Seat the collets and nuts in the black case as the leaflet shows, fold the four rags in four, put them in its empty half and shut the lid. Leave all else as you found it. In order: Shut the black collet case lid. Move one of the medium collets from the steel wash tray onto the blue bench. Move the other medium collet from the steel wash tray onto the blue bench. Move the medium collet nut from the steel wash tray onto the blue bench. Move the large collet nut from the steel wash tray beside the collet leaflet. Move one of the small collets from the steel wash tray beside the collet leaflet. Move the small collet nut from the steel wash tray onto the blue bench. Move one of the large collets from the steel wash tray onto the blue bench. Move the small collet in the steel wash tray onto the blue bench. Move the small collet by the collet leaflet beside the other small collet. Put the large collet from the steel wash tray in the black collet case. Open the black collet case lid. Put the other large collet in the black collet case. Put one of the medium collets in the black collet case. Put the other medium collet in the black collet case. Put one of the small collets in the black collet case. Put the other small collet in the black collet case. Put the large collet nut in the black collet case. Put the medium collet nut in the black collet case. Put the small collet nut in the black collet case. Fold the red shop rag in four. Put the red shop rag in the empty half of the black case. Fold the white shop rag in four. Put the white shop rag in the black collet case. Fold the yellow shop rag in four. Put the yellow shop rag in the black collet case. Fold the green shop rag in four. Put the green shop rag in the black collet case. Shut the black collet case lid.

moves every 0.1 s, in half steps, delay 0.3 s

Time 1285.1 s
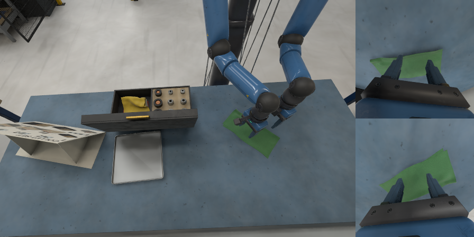C562 R575681325503600499447502585065e540624398 L601681338491599490552496415064e628633421

R507506480504468496500 L478506507504468504500
R504502488502482498500 L486504504502480502500
R502500496 L496500502
R500500502500500500500
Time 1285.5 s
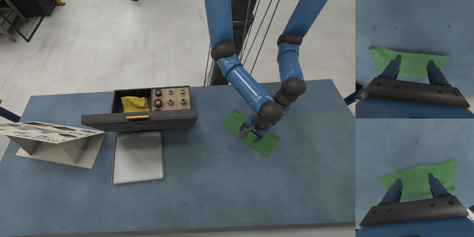C562 R577683320504600505427500568069e542619391 L596683340492599491573500431068e627633421

hold
hold
hold
R500514502500498500500 L492512496
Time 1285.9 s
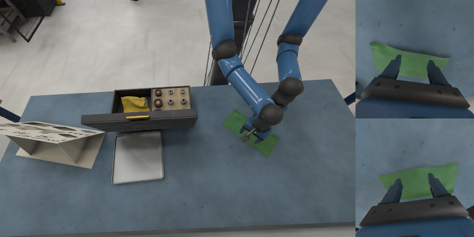C562 R577683319504600505426500567069e543619390 L596683340492599490575500433068e627633421

R500528504500496502497 L486524494498498502497
R500534506498496502500 L484532494494494504500
R500536508498496502500 L484536494494494504500
R498536508 L488534496496498504500
